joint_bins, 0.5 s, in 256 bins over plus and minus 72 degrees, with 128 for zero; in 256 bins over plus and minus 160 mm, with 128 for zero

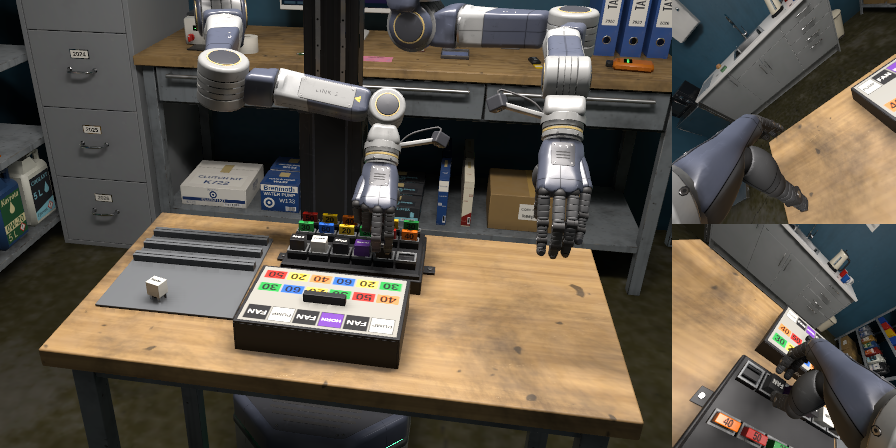R joints -23 78 -96 68 43 -83 97, 445 201 967, 1 0 -100, 100 2 1, 25, tips 15 25 124, 24 66 125, 5 65 125, -10 43 56, -22 41 51. L joints 76 91 -91 79 88 -52 6, 548 456 1070, 0 -1 -100, -100 -1 0, 96, tips 15 12 123, 21 -106 124, 4 -106 125, -13 -107 122, -28 -104 102. Torso joints 663. Base. Camera 1526 317 1566, -87 -16 -46, -19 98 0

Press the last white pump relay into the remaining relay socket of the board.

159 133 126 153 131 125 128 130 128 121 128 128 136 128 128 136 128 128 126 134 128 127 132 128 128 128 128 128 128 128 255 128 128 128 128 128 128 128 128 128 128 128 128 128 128 128 128 128 128 128
